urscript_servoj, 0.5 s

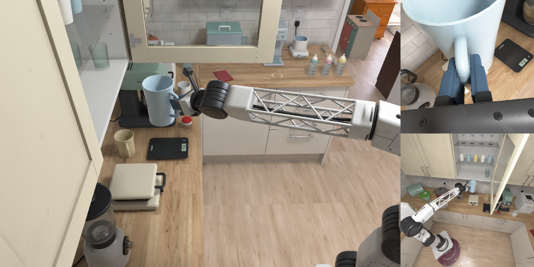R joints -19 -8 1 104 -30 21 33, 742 206 576, 90 11 -43, 12 -99 1, 12. Camera 54 793 1206, 53 -54 -65, -72 -69 -1
servoj([-0.3231, -0.1450, 0.0212, 1.8238, -0.5282, 0.3679, 0.5784])
rq_move(223)

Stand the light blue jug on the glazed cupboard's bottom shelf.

servoj([-0.3251, -0.1190, -0.0567, 1.7006, 0.1822, 0.4946, -0.2104])
rq_move(255)
